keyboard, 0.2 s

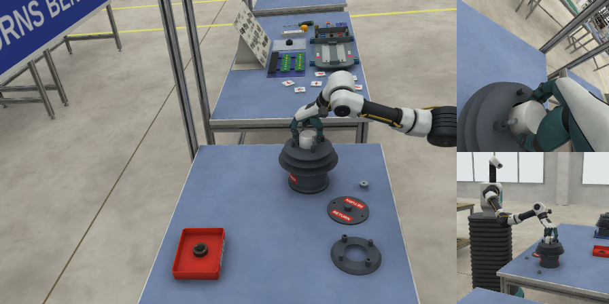R 170 742 1142, 5 100 7, -87 1 49, 51, tips 16 13 124, 24 78 125, 7 79 126, -10 43 56, -22 42 51. Base. Camera 923, -7 56 83, 99 12 0

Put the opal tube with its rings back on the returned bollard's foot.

> x15
